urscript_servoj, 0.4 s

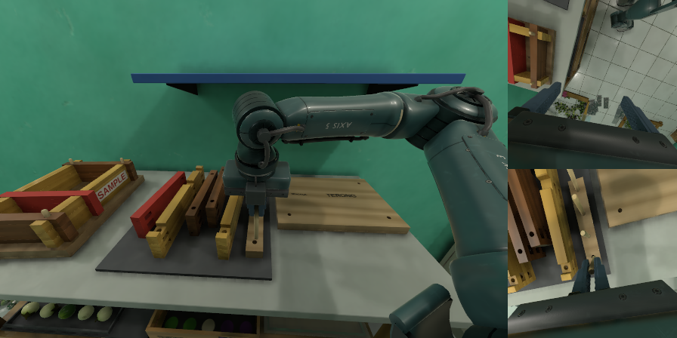R joints 119 43 -96 123 -79 94 105, 384 -157 982, 23 -11 -97, -44 -90 -1, 9. L joints 156 55 -129 76 -61 116 -95, 400 423 1156, 0 -1 -100, -94 34 0, 110. Torso joints 282. Base. Camera 113 -35 1239, 81 -34 -47, -39 -92 0
servoj([2.0776, 0.7481, -1.6725, 2.1474, -1.3810, 1.6408, 1.8320]) # right
rq_move(235) # right
servoj([2.7186, 0.9675, -2.2543, 1.3311, -1.0694, 2.0199, -1.6507]) # left
rq_move(0) # left
set_torso([0.282])
set_base([0.000, 0.000, 0.0000])

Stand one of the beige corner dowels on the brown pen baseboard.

servoj([2.1129, 1.0001, -1.6656, 2.2188, -1.3766, 1.7344, 1.7777]) # right
rq_move(254) # right
